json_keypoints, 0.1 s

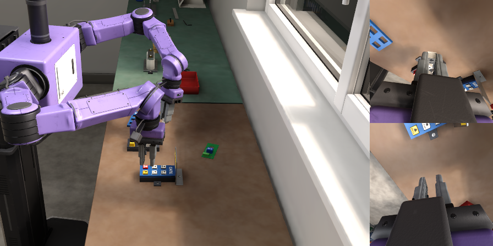R 470 -300 143, 0 0 -100, 100 0 0, 20. L 471 64 88, -11 -13 -99, 75 -66 0, 15. Base. Camera 672 -1414 931, -8 86 -50, 99 11 5
{"right": {"points": [469.5, -299.7, 262.5, 449.9, -299.6, 142.5, 489.7, -299.7, 142.6]}, "left": {"points": [483.5, 79.6, 206.6, 483.6, 53.0, 88.3, 457.4, 75.9, 88.2]}, "base": [0.0, 0.0, 0.000]}

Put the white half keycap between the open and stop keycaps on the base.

{"right": {"points": [469.3, -300.2, 262.4, 449.8, -299.8, 142.3, 489.6, -299.9, 142.5]}, "left": {"points": [430.0, 16.2, 198.2, 412.8, 0.0, 80.1, 406.5, 19.0, 80.1]}, "base": [-0.2, 0.0, 0.000]}
